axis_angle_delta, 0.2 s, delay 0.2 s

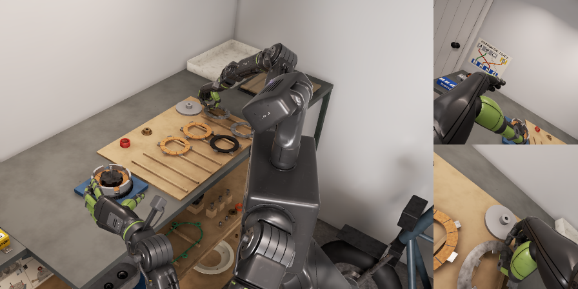R 276 -754 42, -1 1 -100, 87 -49 -2, 3, tips 18 33 107, 18 58 108, 6 44 68, -10 41 60, -22 40 54. L 407 107 304, 16 -96 -24, -97 -10 -24, 96, tips 15 12 123, 21 -106 124, 4 -106 125, -13 -107 122, -28 -104 102. Base. Camera 135 987 1107, 4 -81 -58, -99 -11 9

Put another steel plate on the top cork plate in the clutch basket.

right position: 0.9 1.4 3.3; rotation: -0.97 -0.25 -0.02 0.9; gripper: 0.0; thumb: 0.0 0.3 -0.2; index: 0.1 -0.4 -0.2; middle: 0.0 0.1 0.1; ring: 0.0 0.0 0.1; little: 0.0 0.0 0.1
left position: 0.0 0.0 0.0; rotation: -0.99 0.10 0.02 0.1
base: 0.0 0.0 0.0
